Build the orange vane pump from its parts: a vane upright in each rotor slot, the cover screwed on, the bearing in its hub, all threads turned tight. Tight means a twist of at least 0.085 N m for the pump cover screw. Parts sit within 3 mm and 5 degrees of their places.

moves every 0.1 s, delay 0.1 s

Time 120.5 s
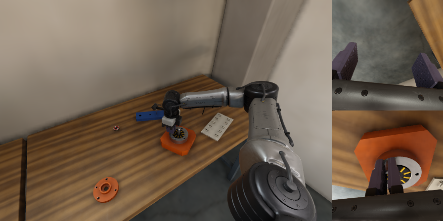C540 R503650385500600500545500590006e580584365 L406595234500600500526500597094e419561154 E425540

hold
R500504500
R500507500
R500506500
hold
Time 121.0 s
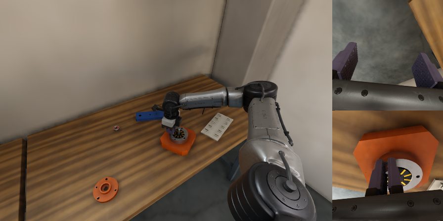C540 R503651385500600500544500590006e579584365 L406595234500600500526500597094e419561154 E425540

hold
hold
R500500500500500500510
R500500500500500500508
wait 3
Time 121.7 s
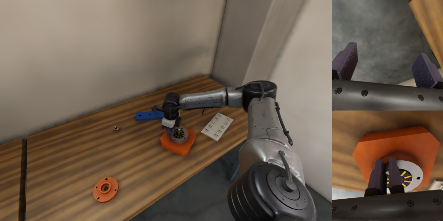C540 R503652385500600500545500590016e579584365 L406595234500600500526500597094e419561154 E425540

hold
hold
hold
R500490500
R500481501500500500505
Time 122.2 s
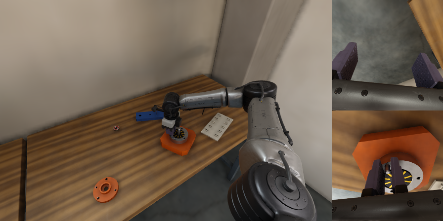C540 R503650385500600500545500590014e580584365 L406595234500600500526500597094e419561154 E425540

R497480509
R492487518
R485494531
R481500540
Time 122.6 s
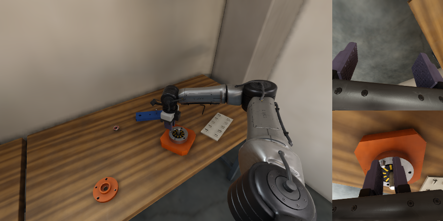C540 R500645392500600500545500590019e576583366 L406595234500600500526500597094e419561154 E425540

R479503546
R480505547
R479506548
R479506548
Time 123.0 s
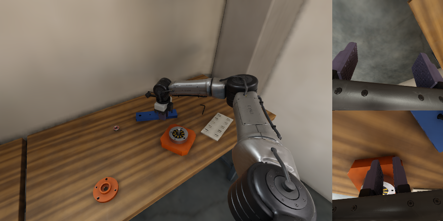C540 R492646411500600499545501590019e560580371 L406595234500600500526500597094e419561154 E425540

R479505547
R481505544e447496504
R485504535e454498502
R490503524e466500500
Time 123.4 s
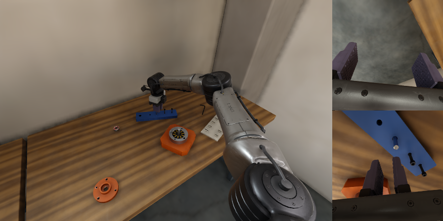C540 R484649429500600499545501590019e539580373 L406596234500600500526500597094e419562154 E425540

R495502512
hold
R500500501
hold
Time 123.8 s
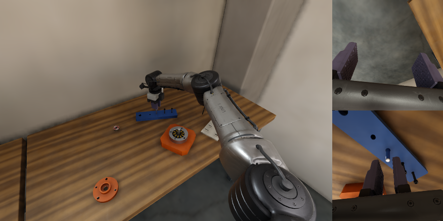C540 R483648432500600500544500590019e535579373 L406595234500600500526500597094e419561154 E425540

hold
R500507500
R500514500
R500518500
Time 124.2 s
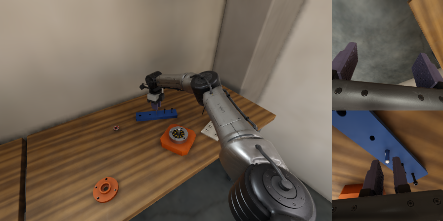C540 R483651432500600500545500590019e534580373 L406595234500600500526500597094e419561154 E425540

R500517500
R500511500
hold
hold
